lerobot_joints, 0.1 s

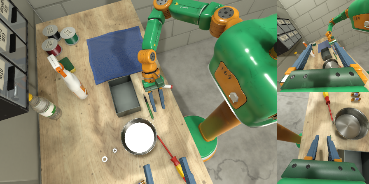R joints 79 60 -104 114 -76 43 -50, 317 -75 58, 0 61 -79, 100 1 0, 28. L joints 72 55 -56 58 -22 97 -100, 390 152 318, -8 -99 -7, -93 10 -34, 80. Torso joints 880. Camera 422 153 734, -6 -43 -90, -95 29 -8
{"right_j1.pos": 79.1, "right_j2.pos": 60.5, "right_j3.pos": -103.6, "right_j4.pos": 114.2, "right_j5.pos": -75.6, "right_j6.pos": 42.7, "right_j7.pos": -50.4, "right_grip.pos": 35, "left_j1.pos": 71.7, "left_j2.pos": 55.1, "left_j3.pos": -55.6, "left_j4.pos": 58.1, "left_j5.pos": -21.9, "left_j6.pos": 97.1, "left_j7.pos": -100.3, "left_grip.pos": 100, "t1.pos": 880.5}

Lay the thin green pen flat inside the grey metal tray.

{"right_j1.pos": 78.1, "right_j2.pos": 64.0, "right_j3.pos": -99.5, "right_j4.pos": 105.0, "right_j5.pos": -65.1, "right_j6.pos": 49.8, "right_j7.pos": -65.6, "right_grip.pos": 31, "left_j1.pos": 71.7, "left_j2.pos": 55.0, "left_j3.pos": -55.7, "left_j4.pos": 58.0, "left_j5.pos": -21.9, "left_j6.pos": 97.2, "left_j7.pos": -100.3, "left_grip.pos": 100, "t1.pos": 880.4}
